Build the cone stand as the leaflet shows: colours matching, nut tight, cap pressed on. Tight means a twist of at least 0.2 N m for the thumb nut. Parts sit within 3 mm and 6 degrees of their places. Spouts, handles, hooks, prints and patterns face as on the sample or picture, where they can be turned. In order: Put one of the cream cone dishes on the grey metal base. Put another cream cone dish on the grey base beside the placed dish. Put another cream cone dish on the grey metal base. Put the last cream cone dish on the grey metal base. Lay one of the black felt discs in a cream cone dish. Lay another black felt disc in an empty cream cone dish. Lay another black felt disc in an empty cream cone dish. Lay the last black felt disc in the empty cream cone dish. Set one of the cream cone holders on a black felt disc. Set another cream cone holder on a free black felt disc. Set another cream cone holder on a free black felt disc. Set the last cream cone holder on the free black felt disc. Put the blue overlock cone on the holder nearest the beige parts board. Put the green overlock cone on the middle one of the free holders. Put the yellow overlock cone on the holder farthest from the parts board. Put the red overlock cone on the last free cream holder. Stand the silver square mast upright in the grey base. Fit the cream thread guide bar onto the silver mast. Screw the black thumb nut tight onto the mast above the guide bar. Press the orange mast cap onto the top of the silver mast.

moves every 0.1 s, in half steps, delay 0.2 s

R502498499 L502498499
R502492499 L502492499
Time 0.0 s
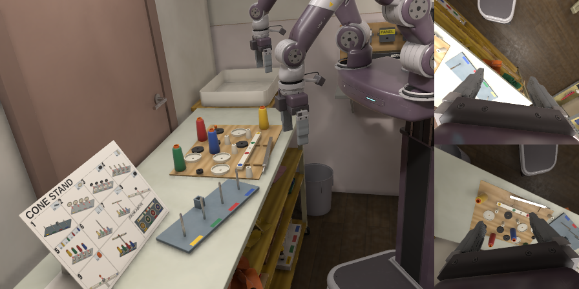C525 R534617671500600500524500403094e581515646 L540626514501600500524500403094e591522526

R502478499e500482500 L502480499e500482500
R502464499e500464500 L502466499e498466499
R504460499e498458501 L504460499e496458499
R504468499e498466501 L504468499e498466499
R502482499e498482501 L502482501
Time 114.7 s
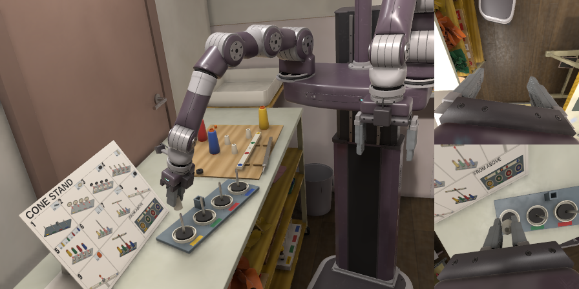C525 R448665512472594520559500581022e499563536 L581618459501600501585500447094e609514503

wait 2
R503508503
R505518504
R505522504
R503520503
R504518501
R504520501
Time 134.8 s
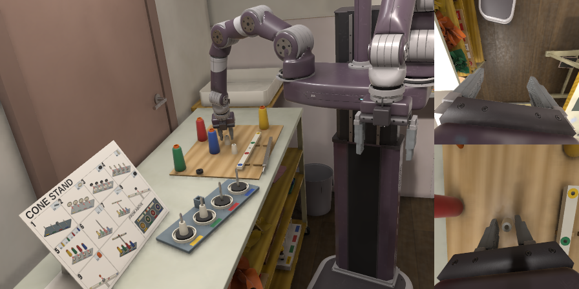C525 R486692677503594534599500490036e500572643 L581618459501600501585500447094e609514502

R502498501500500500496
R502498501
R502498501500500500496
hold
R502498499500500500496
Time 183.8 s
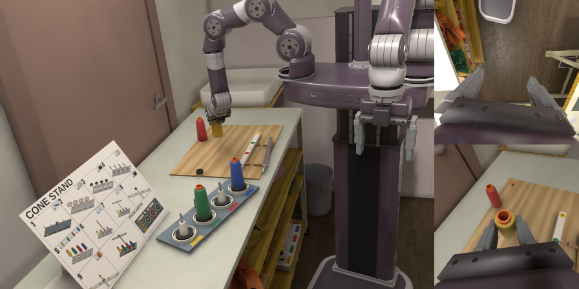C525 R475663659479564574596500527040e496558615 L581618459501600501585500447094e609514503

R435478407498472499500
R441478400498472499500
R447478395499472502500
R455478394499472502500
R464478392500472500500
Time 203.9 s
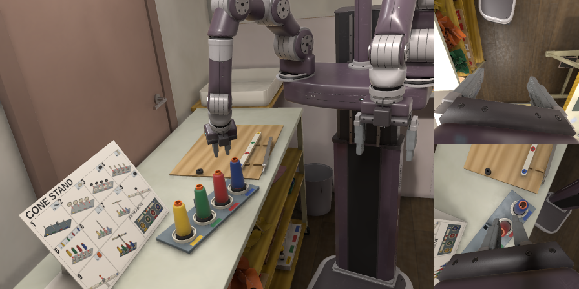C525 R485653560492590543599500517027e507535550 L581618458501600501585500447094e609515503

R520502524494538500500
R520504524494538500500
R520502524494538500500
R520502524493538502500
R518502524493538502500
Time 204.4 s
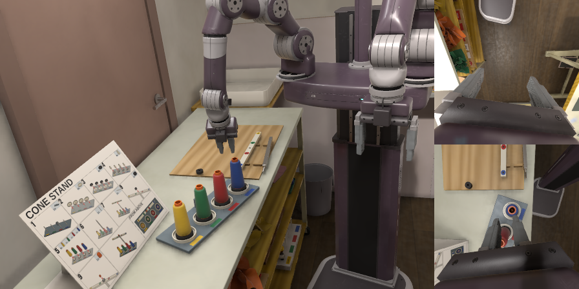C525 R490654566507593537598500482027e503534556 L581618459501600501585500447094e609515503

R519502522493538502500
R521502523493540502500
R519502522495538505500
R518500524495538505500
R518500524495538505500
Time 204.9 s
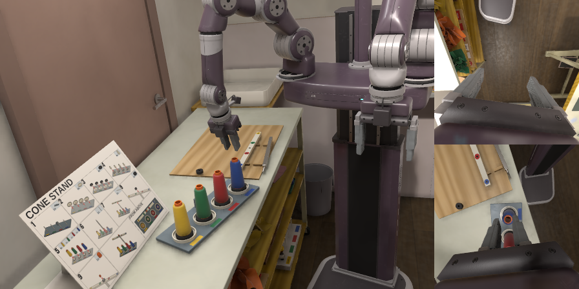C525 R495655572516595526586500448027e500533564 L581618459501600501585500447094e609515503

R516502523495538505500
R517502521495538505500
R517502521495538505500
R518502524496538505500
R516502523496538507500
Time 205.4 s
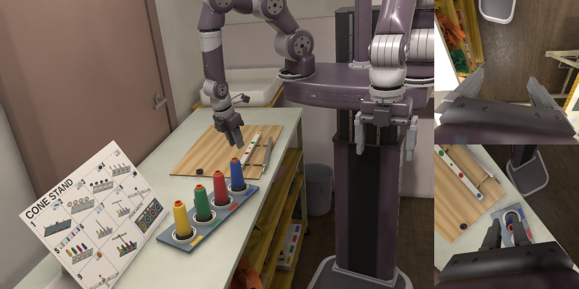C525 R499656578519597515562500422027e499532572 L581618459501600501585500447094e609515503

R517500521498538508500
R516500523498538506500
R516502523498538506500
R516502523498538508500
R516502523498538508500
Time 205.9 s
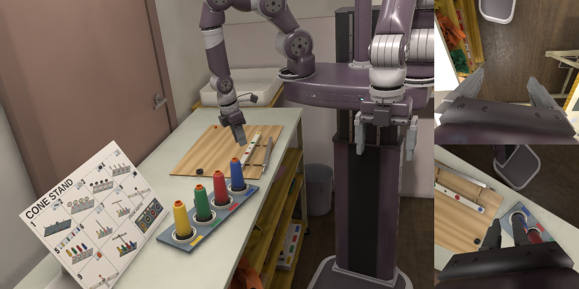C525 R502657584517598506531500405027e498531581 L581618459501600501585500447094e609515503

R514500523500538506500
R514500523500538506500
R514502523500538508500
R514502523500538508500
R514500523500538506500
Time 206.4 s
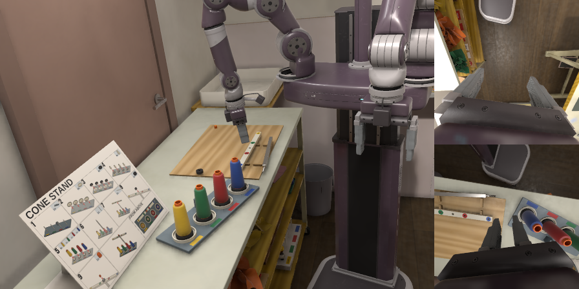C525 R506658590512599500496500400027e497531590 L581618459501600501585500447094e609515503

R514500525502538507500
R516502525502538507500
R516502525504538507500
R516500525504538507500
R516500525505538505500
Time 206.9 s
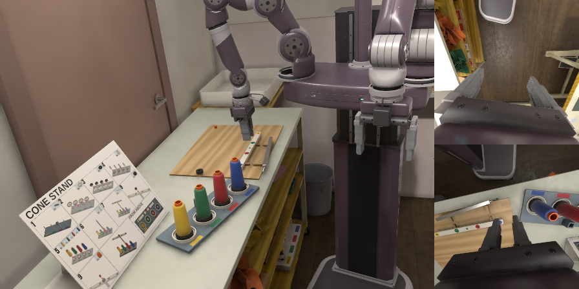C525 R509659596505600498461500408027e497532599 L581618459501600501585500447094e609515503

R516502525505538505500
R515502527505538505500
R515502527505538505500
R515502527505538505500
R516502525505538504500
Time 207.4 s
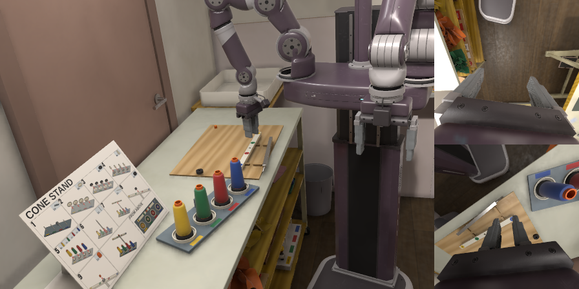C525 R513659603499600501431500427027e499534606 L581618459501600501585500447094e609515503

R515500527507538504500
R515500527507538504500
R517502528507538504500
R517502528508538502500
R518502526508536502500
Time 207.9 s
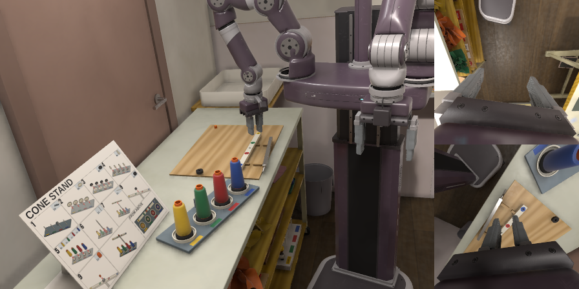C525 R516660611496600507410500456027e502536613 L581618459501600501585500447094e609515503

R518502526508538502500
R517500528508538502500
R517500528508538500500
R517502528506538500500
R518510526506538500500
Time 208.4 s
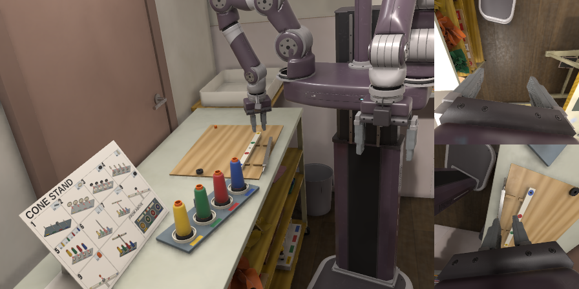C525 R520661618498599515401499490027e504538619 L581618459501600501585500447094e609515503

R518538524507536498500
R517566521507530498500
R509586513504518499500
R505592505502508501500
R502578501
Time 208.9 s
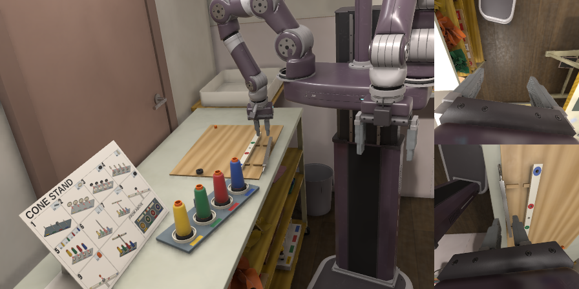C525 R524671624504598520402500521027e502547625 L581618459501600501585500447094e609515503

R502552499
R502524499
hold
R502498501
hold
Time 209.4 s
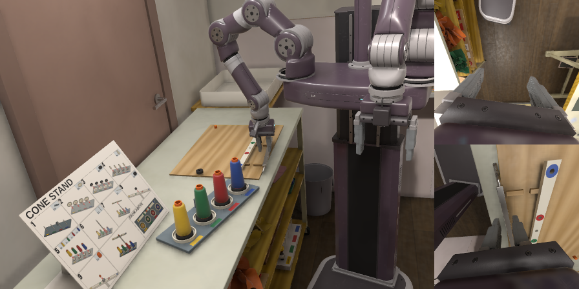C525 R524687624505598520403500523027e499567628 L581618459501600501585500447094e609515503

hold
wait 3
R483500501500504500500
R462500502500508500500
R440500499500512500500
R427500500500514500500
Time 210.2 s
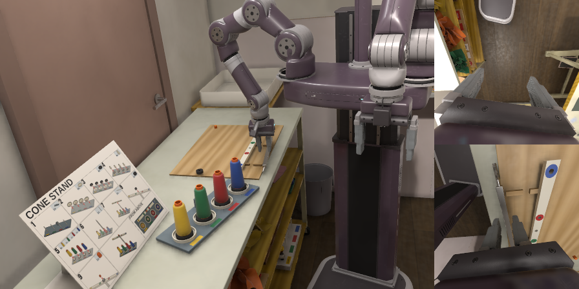C525 R523687625505598520403500524027e498566627 L581618459501600501585500447094e609515503

R434500500500514500500
R454500499500510500500
R477498500
R494498500499502502500
hold
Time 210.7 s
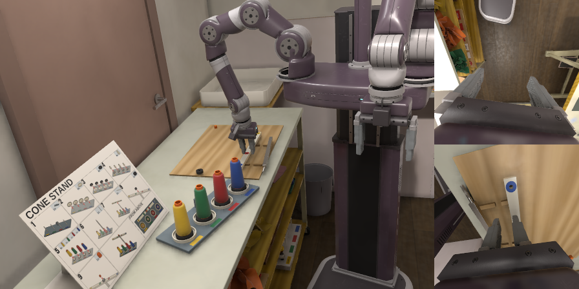C525 R507687624508598520406500534027e491563618 L581618459501600501585500447094e609515503

hold
hold
hold
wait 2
R513494485500496500500
R524488467500494500500
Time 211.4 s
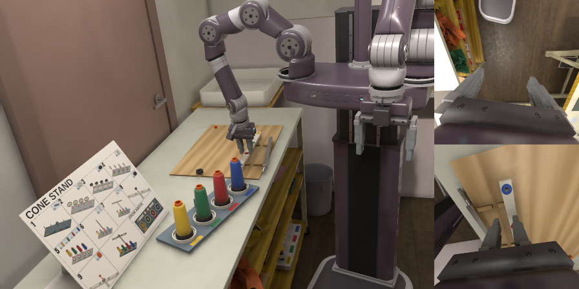C525 R506687624507598519406500535027e491562618 L581618459501600501585500447094e609515503

R536482446500490500500
R546482432500486500500
R551486425500486500500
R547496430500486500500e495516401
R533512451
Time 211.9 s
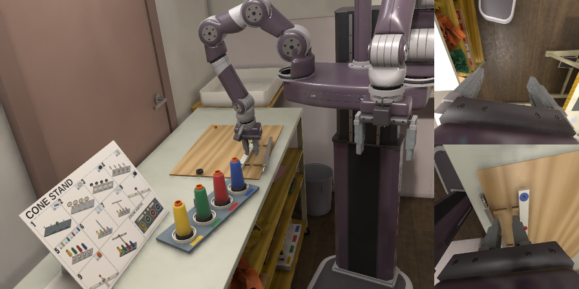C525 R512684614506598520404500528027e490561607 L581618459501600501585500447094e609515503

R517526476498496499500
R506520493
hold
hold
hold
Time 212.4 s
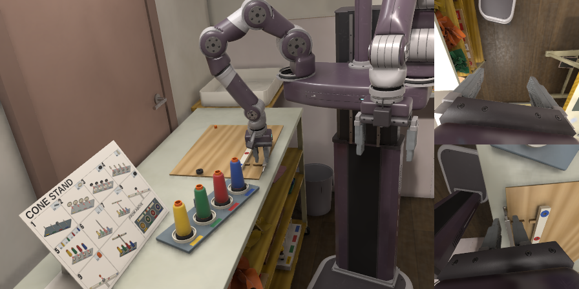C525 R519687603505598521402500522027e490567591 L581618458501600501585500447094e609515503

hold
hold
hold
hold
R507500519
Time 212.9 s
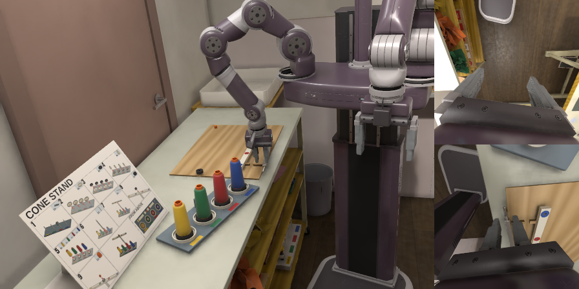C525 R519687603505598520402500522027e490567591 L581618459501600501585500447094e609515503

R512498539502500501500
R518498561504500499500
R520500574506502500500
R522508577506502500500
R521518566506502500500
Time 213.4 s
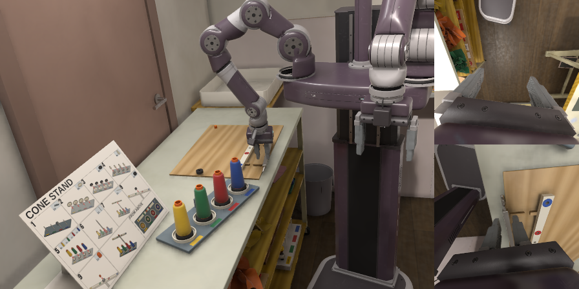C525 R522687612505597522402500522027e491568603 L581618459501600501585500447094e609515503

R514528539
R504536514
R499534502
R500526500
R502514501
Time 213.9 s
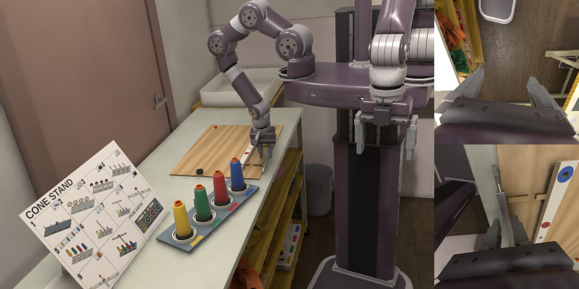C525 R525694624506597525403500523027e496575623 L581618459501600501585500447094e609515503

R502504501
hold
R502498499500500500473
hold
R502498501
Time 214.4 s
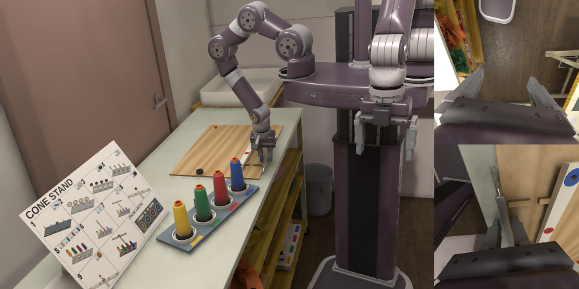C525 R525697624505597525403500523022e496579623 L581618459501600501585500447094e609515503

hold
hold
hold
R500478500 L499502512498506501500
R496452499 L491504524495514505500
R489426495498504499500 L484506541490522507500
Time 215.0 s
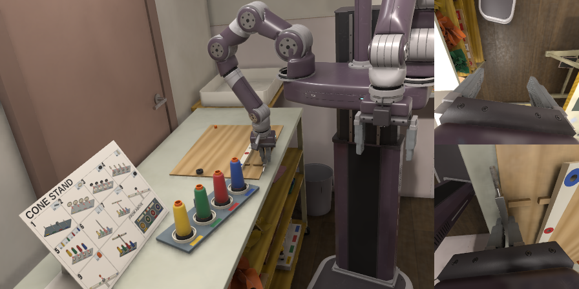C525 R525697624506597525403500523013e496579623 L581618459501600501585500447094e609515503

R481410486496510501500 L480510555489528509500
R466414467491518504500 L476512562488534511500
R453428447486528504500 L474512561488536513500
R445440437482532505500 L474512563487534515500
R443442436481534509500 L473512565489534516500
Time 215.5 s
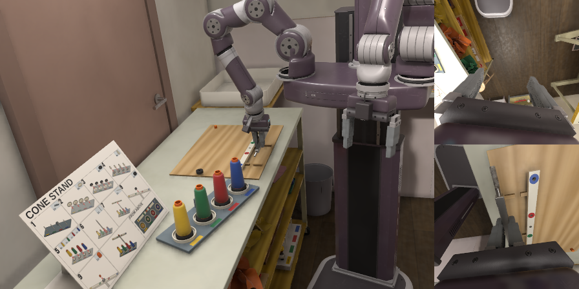C525 R518677619506598520405499533013e495557617 L575621472492599492569499428094e609511511

R443442438482534512500 L473510567491536516500
R445444438482534512500 L473510565494536515500
R449450444485530510500 L477508558494530515500
R455454454487526509500 L479508550496526513500
R456454456489526509500 L479506552496526513500
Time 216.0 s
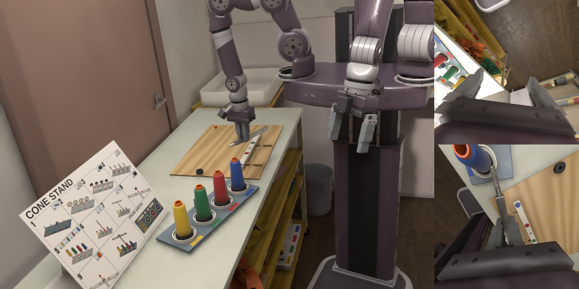C525 R503662602501600503420499560013e502537601 L567624489476596488543499410094e610510520

R448448448488530511500 L475508559498530516500
R442444442486532513500 L471508565497534518500
R440444441487532515500 L471508566499536518500
R440446441487532515500 L471508566499534518500
R440444441489532516500 L469508566501534519500
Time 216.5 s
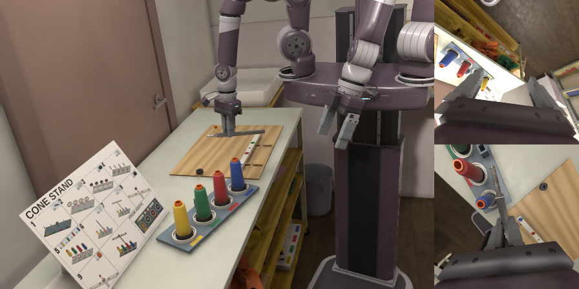C525 R490650588491599493439499579013e519528593 L561627504461592492518499402094e617516530

R438440441491534518500 L469506566501534519500
R438440441491534518500 L473508567501534519500
R438440441491534518500 L476506564503532520500
R440442441493534519500 L479504550504526516500
R443446444496534522500 L486502535503518511500
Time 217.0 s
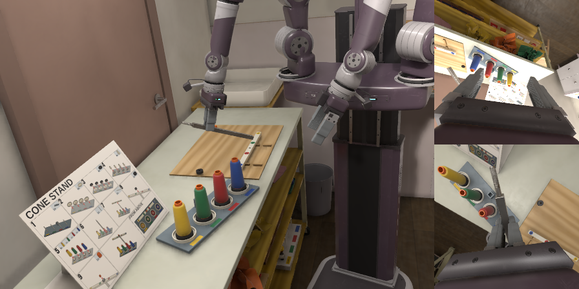C525 R474635573473596491466500594013e521519586 L554630522447585506488499401094e615519532

R450452450495532524500 L493500519502510507500
R456458456497530524500
R465464461499530525500 L502498501
R472470467501530527500
R477476471501528527500
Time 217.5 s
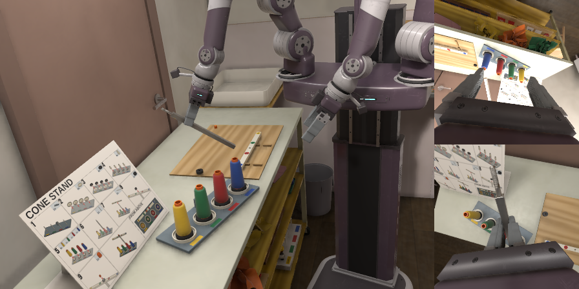C525 R460623560453588498495500600013e516510575 L551630528443581513477500403094e613521533

R482482476502526528500
R487488480504526528500
R490490483506526529500
R498496487508524529500
R503500490510522532500
